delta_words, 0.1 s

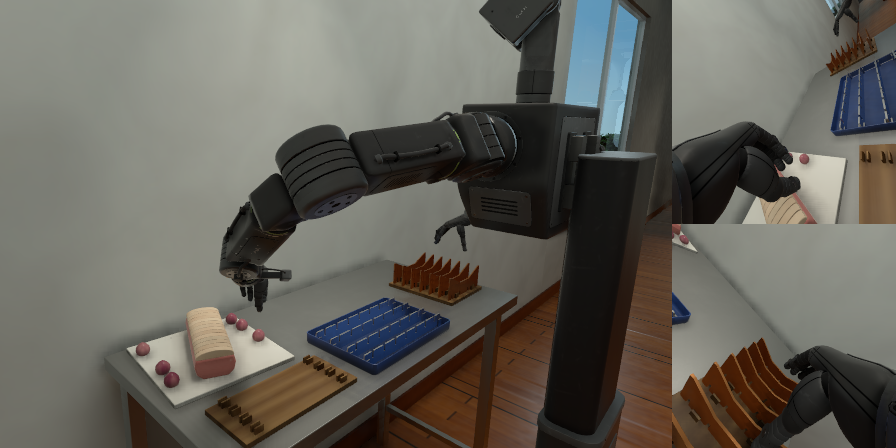R 394 403 1459, -8 100 5, -83 -10 55, 81, tips 13 -10 103, 18 89 104, 3 90 105, -11 90 102, -24 88 86. L -154 377 885, -1 97 26, 3 26 -97, 16, tips 13 -25 105, 18 -54 105, 4 -54 105, -11 -54 102, -24 -55 92. Base. Camera 572, 0 23 97, 100 -2 0

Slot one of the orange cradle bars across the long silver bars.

R right 6 down 12 near 6 close 5t500509501i500491501m500491500r500491500l500493503 L right 0 tipaway 0 close 1t500501500i500500500m500500500r500500500l500500500 B500500500
